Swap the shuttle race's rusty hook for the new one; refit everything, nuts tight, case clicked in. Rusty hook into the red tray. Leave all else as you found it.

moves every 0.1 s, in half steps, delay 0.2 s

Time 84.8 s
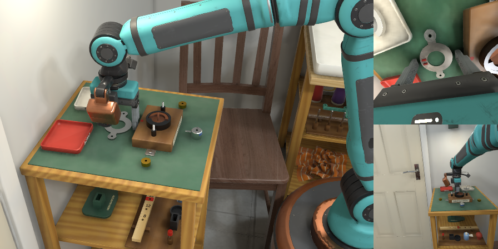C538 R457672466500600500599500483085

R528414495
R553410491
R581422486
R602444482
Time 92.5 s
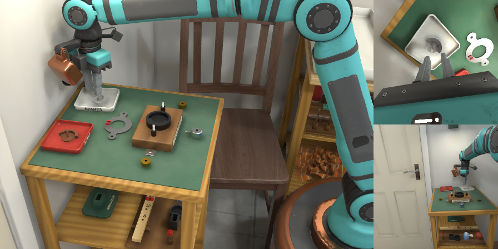C538 R439662492500600499579499438024

hold
R502498499500500500500
hold
R502500499
R502512499
R502524499
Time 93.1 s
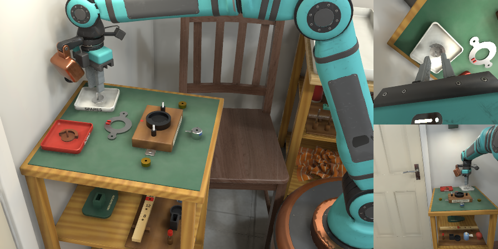C538 R439662493500600500577500437024

R502532499
R502528499
R502518499
hold
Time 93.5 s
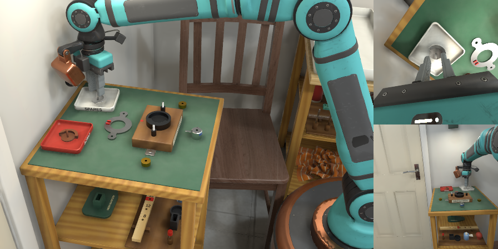C538 R439666493500600500577500437024

hold
hold
R502496499500500500476
hold
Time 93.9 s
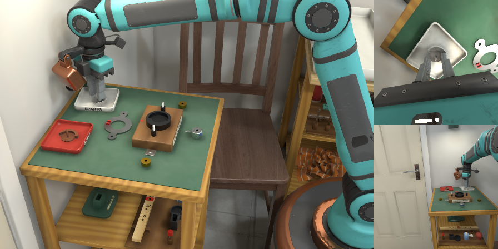C538 R439668493500600500577500437024

hold
R502498499
R503494497
R506480495500496500500
R514460491500490500500
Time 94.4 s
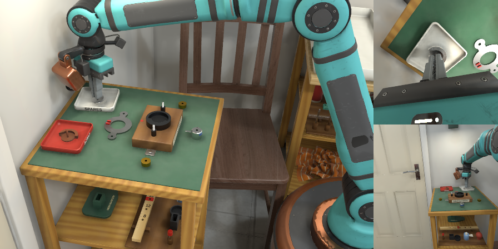C538 R439668493500600500577500437003

R535434477500470500500
R558418460500448500500
R583424441500426500500
R598442431500412500500
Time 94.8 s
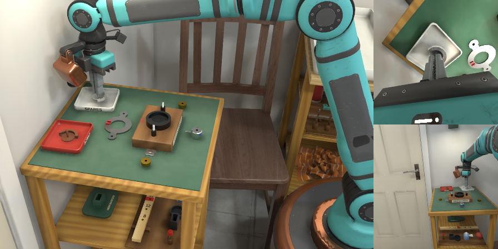C538 R442661491500600500584500445003

R609468424500402500500
R611484421500398500500
R613494420500398500500
R611500420498400498500
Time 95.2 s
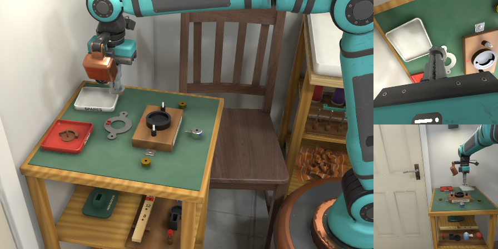C538 R459652479500600500600500496003

R602506429498408498500
R587514438499420497500
R561524458500444500500
R537530475500468500500
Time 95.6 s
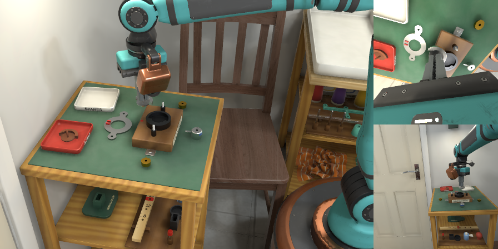C538 R478652466500600500585500553003

R516522490500486500500
hold
hold
hold
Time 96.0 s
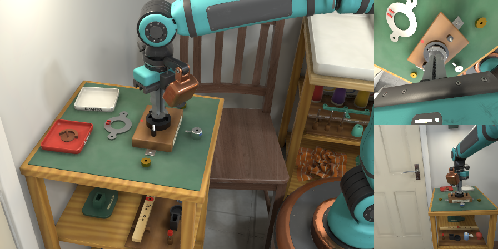C538 R484657461500600500572500569003

R503504500
R501512501
R501518501
R501518501
R503512500
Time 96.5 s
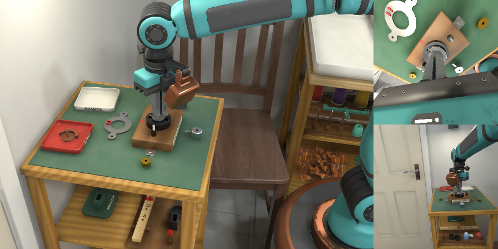C538 R484659461500600500572500569003

hold
hold
R501500499500500500540
R501500499500500500540
